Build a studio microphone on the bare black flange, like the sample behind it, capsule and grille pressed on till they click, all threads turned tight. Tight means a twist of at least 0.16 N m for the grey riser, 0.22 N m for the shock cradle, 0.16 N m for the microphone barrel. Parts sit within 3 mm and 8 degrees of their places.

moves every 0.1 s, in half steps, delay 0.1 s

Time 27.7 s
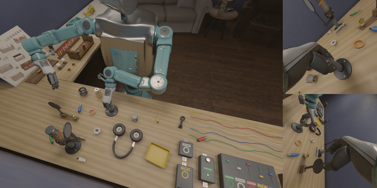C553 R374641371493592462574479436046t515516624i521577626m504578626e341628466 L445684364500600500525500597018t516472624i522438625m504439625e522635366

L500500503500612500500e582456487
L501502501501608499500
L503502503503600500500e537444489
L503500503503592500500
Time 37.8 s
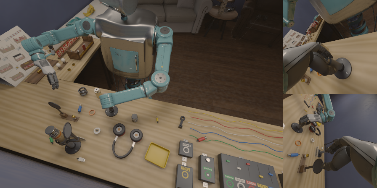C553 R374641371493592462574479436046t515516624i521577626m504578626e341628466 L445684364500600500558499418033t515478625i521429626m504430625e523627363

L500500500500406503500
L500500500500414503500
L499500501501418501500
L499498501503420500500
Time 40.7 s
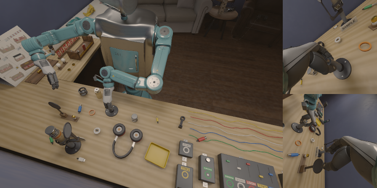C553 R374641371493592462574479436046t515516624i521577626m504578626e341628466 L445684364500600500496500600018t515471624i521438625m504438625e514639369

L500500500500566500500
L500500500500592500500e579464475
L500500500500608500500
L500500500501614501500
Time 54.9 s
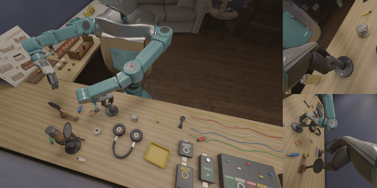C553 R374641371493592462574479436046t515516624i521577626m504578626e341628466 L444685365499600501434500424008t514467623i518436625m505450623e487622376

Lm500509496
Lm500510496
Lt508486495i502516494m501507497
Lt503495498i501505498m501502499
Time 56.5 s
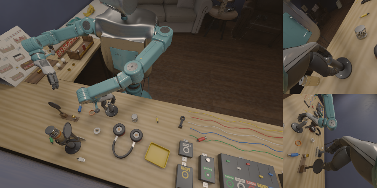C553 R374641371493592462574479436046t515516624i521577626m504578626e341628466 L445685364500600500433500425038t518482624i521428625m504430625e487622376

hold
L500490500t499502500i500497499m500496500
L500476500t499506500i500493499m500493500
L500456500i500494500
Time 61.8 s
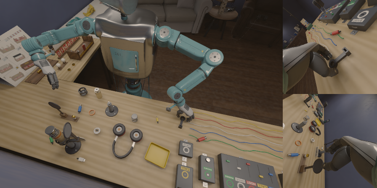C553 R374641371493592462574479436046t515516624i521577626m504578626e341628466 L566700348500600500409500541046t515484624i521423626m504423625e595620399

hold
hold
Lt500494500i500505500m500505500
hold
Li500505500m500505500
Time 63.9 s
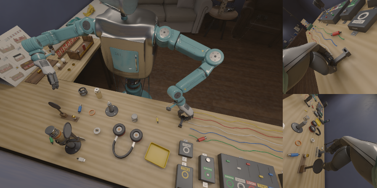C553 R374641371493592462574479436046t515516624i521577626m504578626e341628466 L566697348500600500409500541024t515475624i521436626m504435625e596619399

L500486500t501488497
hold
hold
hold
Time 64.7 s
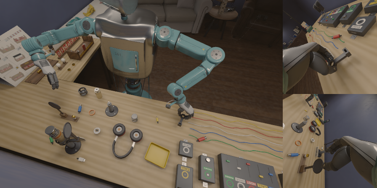C553 R374641371493592462574479436046t515516624i521577626m504578626e341628466 L564691348500600500411500546024t515475624i522436626m504435626e596618400

L410442482500554500500e486492474
L397442480501562501500
L386456483501566501500t502487497i499509497m500505498
L380470486501568501500t502485497i499510497m500506498
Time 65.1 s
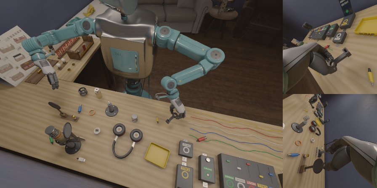C553 R374641371493592462574479436046t515516624i521577626m504578626e341628466 L546680344500600500434500575024t515475624i522436626m504435626e593617395

L376484493501570501500t502488497i499508497m500505498
L371494500500572503500t502487497i499509498e457508453
L373500510500572503500t502485496i499510497e455506454
L374500520500572503500t501483496m500505498e452508457
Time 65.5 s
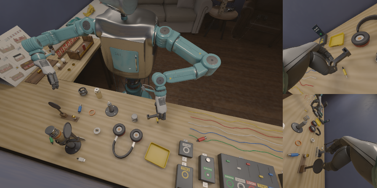C553 R374641371493592462574479436046t515516624i521577626m504578626e341628466 L519676343500600501480499598024t516475625i521436626m504435625e585619385

L378498533500572503500i500511496e454508461
L379496542500574503500e451506464
L382490551501576501500e448502464
L385482554500576503500e445496464
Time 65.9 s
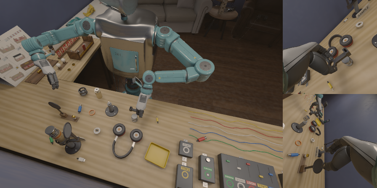C553 R374641371493592462574479436046t515516624i521577626m504578626e341628466 L493675349500600501533499594024t516475625i521436625m504435625e575620376

L385476554501578504500e438488463
L385474548503578503500
L384474538501576501500
L388476528500572503500
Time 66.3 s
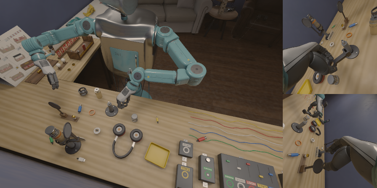C553 R374641371493592462574479436046t515516624i521577626m504578626e341628466 L468671360500600502579499561024t515475625i522436625m504435625e561618368

L405488517501560504500
L428502509501544504500
L459516504500526503500
L482526501500512500500
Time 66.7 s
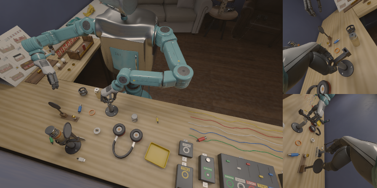C553 R374641371493592462574479436046t515516624i521577626m504578626e341628466 L448668364499600502598500521024t515475625i522436625m504435625e544617362

L496524501t501485496i499509498
L500516500t501487497i499507498m500504499
L500508500
hold
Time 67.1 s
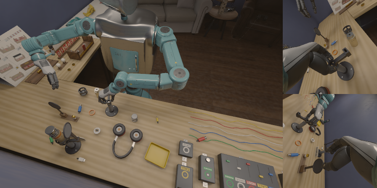C553 R374641371493592462574479436046t515516624i521577626m504578626e341628466 L445673365500600503599500516024t516475625i521436626m504435625e542619362

hold
hold
L500500500500502500500
L500500500501504501500
L499500499503504500500
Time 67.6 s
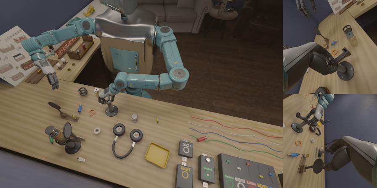C553 R374641371493592462574479436046t515516624i521577626m504578626e341628466 L445673365500600502599500515024t516475625i521436626m504435625e542619362

L500500497501504499500
hold
L500500500
hold
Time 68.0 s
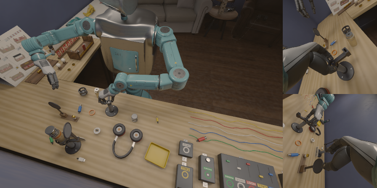C553 R374641371493592462574479436046t515516624i521577626m504578626e341628466 L445673364500600503599500513024t516475625i521436626m504435625e541619362

hold
L500506500
L500512500
L500510500e500498500
hold
L500500500
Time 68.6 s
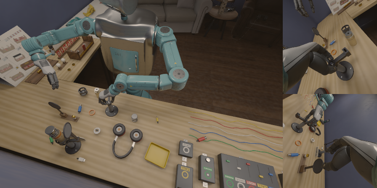C553 R374641371493592462574479436046t515516624i521577626m504578626e341628466 L445675364500600503599500513024t516475625i521436626m504435625e541620362

Lt500488497
L500502500
L500508500
L500514500
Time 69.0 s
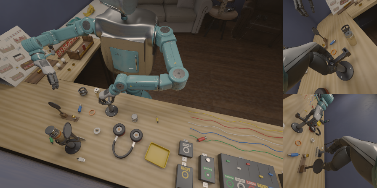C553 R374641371493592462574479436046t515516624i521577626m504578626e341628466 L445675364500600503599500513024t515475624i521436626m504435625e541619362

hold
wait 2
Lt500494499i500504499m500503499
Lt501500500i500501500m500501500
Lt500501500i500499500m500499500
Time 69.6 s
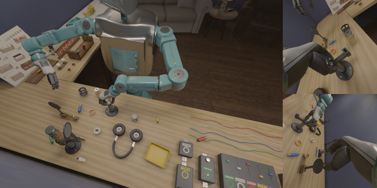C553 R374641371493592462574479436046t515516624i521577626m504578626e341628466 L445677364500600503599500513025t515475624i521436625m504435625e541620362

Lt500501500i500498500m500498500
L500502500t500501500i500497500m500497500
Lt500502500i500497500m500497500
Lt500505500i500493500m500494500
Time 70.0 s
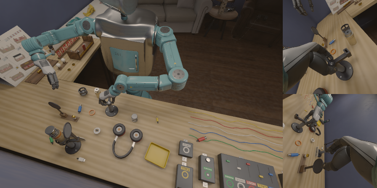C553 R374641371493592462574479436046t515516624i521577626m504578626e341628466 L445677364500600503599500513029t515477625i521433626m504433625e541621362

Lt500503500
Lt500501500
Li500499500
Lt500499500
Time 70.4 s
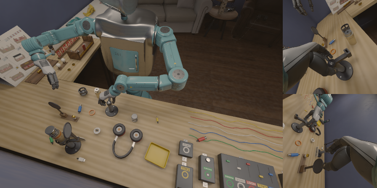C553 R374641371493592462574479436046t515516624i521577626m504578626e341628466 L445677364500600503599500513038t515480625i521426626m504427625e541621362

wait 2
R504508507503498500500t500495500i500505500m500505500 L500490500t500502500i500498500m501497500
R508518517507494501500t500490500i500511500m500510500 L503478500
R515534533513488502500t501487500i500513500m500513500 L511464497496500504500
R522550546518484502500 L523452492489500508500
R529564558524480502500 L544448482480498514500
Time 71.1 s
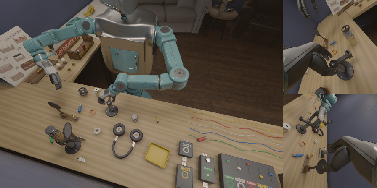C553 R376645374494594466577482438065t515507624i521587626m504587626e341627468 L446673364499600502599501513042t515482625i521425626m504424625e543619362

R535574567527476502500t500498500 L567450474476496518500
R536580571527474502500 L587458466473496518500
R536578571528476500500 L599464459474496514500e614484551
R532570564527478499500 L604468455480494508500e607476558
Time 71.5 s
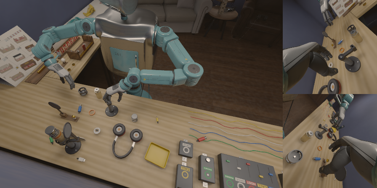C553 R383660388497598483586494450074t515502624i521591626m504592626e341626473 L459662358487598485598515514042t515482625i521425626m504424625e561616367

R526558553521480499500 L602468453486494503500
R518542538516486499500 L602470453489494497500
R511526523510492499500 L601468454489494494500
R506512511 L601468454489494494500
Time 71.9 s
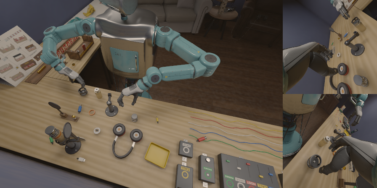C553 R388673400499600498592500462074t515502624i521591626m504592626e342628474 L481655348485595472597520515042t515482625i521425626m504424625e582611380

L600468453489494494500
L591472459490494493500
L577476464492496494500
L554482472494496497500
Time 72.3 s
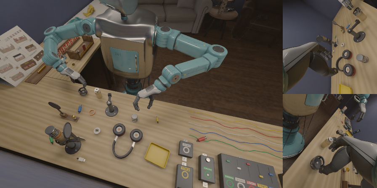C553 R389674402499600500593500463074t515502624i521591626m504592626e342628475 L502649338490593464597517518042t515482625i521425626m504424625e593608393

L534490483
L517496492499498499500
hold
hold
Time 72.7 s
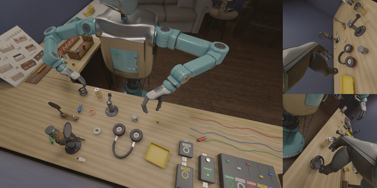C553 R389674402499600500593500463074t515502624i521591626m504592626e342628475 L510646334492592461597517519042t515482625i521425626m504424625e596608397

L499500501
hold
hold
R500516500
R499532499
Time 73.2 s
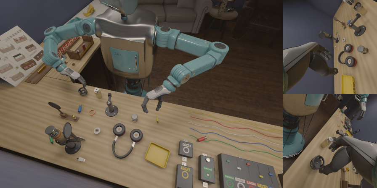C553 R389675402499600500593500463074t515502624i521591626m504592626e342628475 L510646334492592461597517520042t515482625i521425626m504424625e596608397

R497552500
R497566500500498500500
R500562500
R500548500
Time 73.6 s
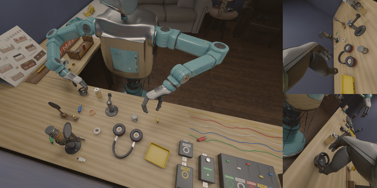C553 R389686402500600500593500464074t515502624i521591626m504592626e343633475 L510646334492592461597517520042t515482625i521425626m504424625e596608397

R500530500
R500518500
R500508500
hold
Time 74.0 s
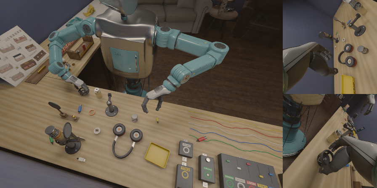C553 R389692402500600500593500464074t515502624i521591626m504592626e345636475 L510646334492592461597517520042t515482625i521425626m504424625e596608397

hold
Rt500503500i500498500m500497500
Rt500505500i500496500m500495500
Rt500505500i500496500
Rt500505500i500496500m500495500
Rt500504500i500496500m500495500
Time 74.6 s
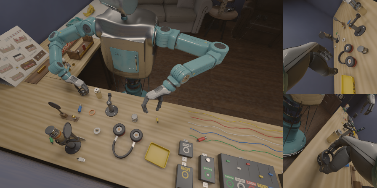C553 R389692402499600500593500464066t515506624i521588626m504587626e345636475 L510646334492592461597517520042t515482625i521425626m504424625e596608397

Rt500504500i500496500m500495500
Rt500504500i500496500m500495500
Rt500504500i500496500m500495500
Rt500504500i500495500m500495500
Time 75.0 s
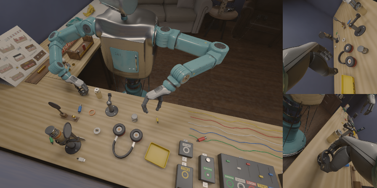C553 R389692402499600500593501464056t515511624i521583626m504581626e345636475 L510646334492592461597517520042t515482625i521425626m504424625e596608397

Rt500499500i500495500m500499500
Ri500495500
Rt500504500i500499500m500498500
Rt500510499i500498499m500497499
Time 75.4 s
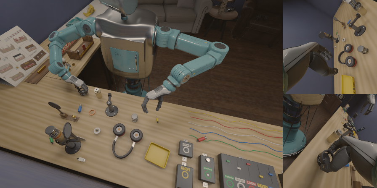C553 R389692402499600500593501464053t515511624i521579626m504579626e345636475 L510646334492592461597517520042t515482625i521425626m504424625e596608397

Rt500511499i500497499m500497499
R500498500i500495499m500496499
R500486500m500495499
R500472500
R500464500
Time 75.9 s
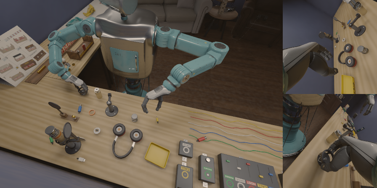C553 R389690402499600500593500464051t515513624i521579625m504579625e344636475 L510646334492592461597517520042t515482625i521425626m504424625e596608397

R500466500
R500478500
hold
hold
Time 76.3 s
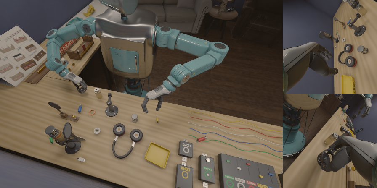C553 R389685402499600500593501464051t515513624i521579625m504579625e343633475 L510646334492592461597517520042t515482625i521425626m504424625e596608397

hold
hold
hold
R501500499
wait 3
R500486500
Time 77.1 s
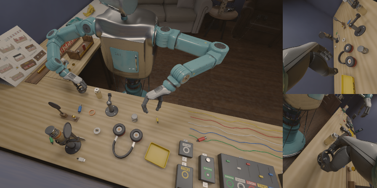C553 R389685402499600500593500464051t515513624i521579625m504579625e343633475 L510646334492592461597517520042t515482625i521425626m504424625e596608397

R500468500
R504444499500496500500
R510426493500490500500
R527414482501476499500
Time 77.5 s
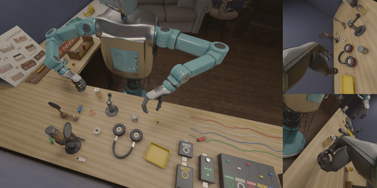C553 R389678402499600500594500465051t515513624i521579625m504579625e343631474 L510646334492592461597517520042t515482625i521425626m504424625e596608397

R547416468500460497500
R568434453499442499500
R584456443500426500500
R595476437500416500500e570508328
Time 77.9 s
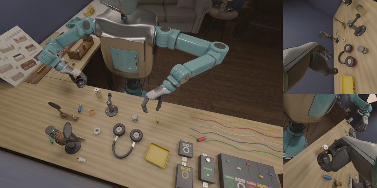C553 R398662395501600500600499492051t515513624i521579625m504579625e347639454 L510646334492592461597516520042t515482625i521425626m504424625e596608397

R601488435497412500500e571468341
R601494435497412500500e578440354
R601496435497412500500e592426365
R601496435497412500500e609416380
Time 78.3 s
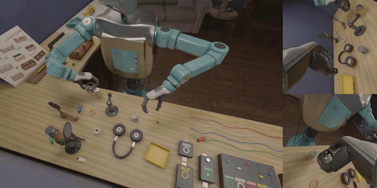C553 R419659382501600500585499553051t515513624i521579625m504579625e362635419 L510646334492592461597516520042t515482625i521425626m504424625e596608397

R597498436497416500500e626414397
R583502444496428499500e624426424
R566508456496442499500t501508500i499495500e611444450
R543514472499462499500e578468474
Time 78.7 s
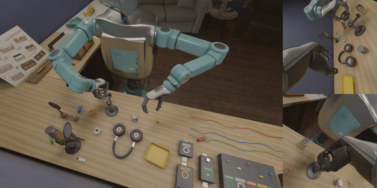C553 R439659369501600500540500592051t515513624i521579625m504579625e388618397 L510646334492592461597516520042t515482625i521425626m504424625e596608397

R523518486499480499500e543486486
R509516494497492500500e516496496
R503512497e504498499
R500506500e500498500
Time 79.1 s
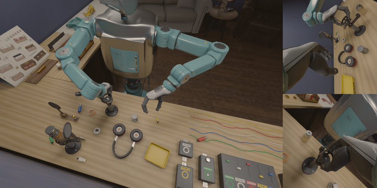C553 R445662365502600499521501598051t516512625i521578625m504578625e399613394 L510646334492592461597516520042t515482625i521425626m504424625e596608397

Re499498499
R500500500
hold
hold
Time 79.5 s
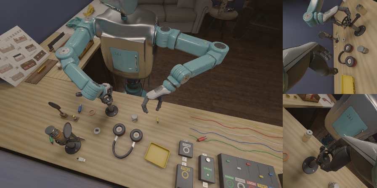C553 R445663365502600499521501598051t516512625i521578625m504578625e399613394 L510646334492592461597517520042t515482625i521425626m504424625e596608397

hold
R499500499
R496500499e497492500
hold
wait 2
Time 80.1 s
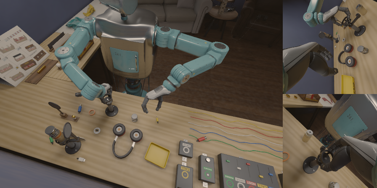C553 R445663364502600498522501598051t516512625i521578625m504578625e399612394 L510646334492592461597517520042t515482625i521425626m504424625e596608397

hold
R500500503
hold
Rt499509499
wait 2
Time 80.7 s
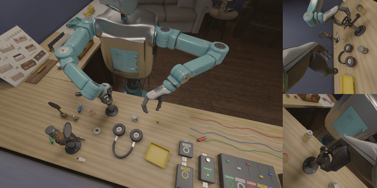C553 R445663365502600498521501598051t516512625i521578625m504578625e398612394 L510646334492592461597517520042t515482625i521425626m504424625e596608397

R500504500
R500508500
R500510500
R501510499
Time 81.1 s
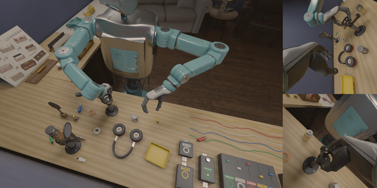C553 R445664365502600499522501598051t515512624i521578625m504578625e398613394 L510646334492592461597517520042t515482625i521425626m504424625e596608397

hold
R500502500
hold
hold
R500500500500518500500t501513498i500493499m501495499
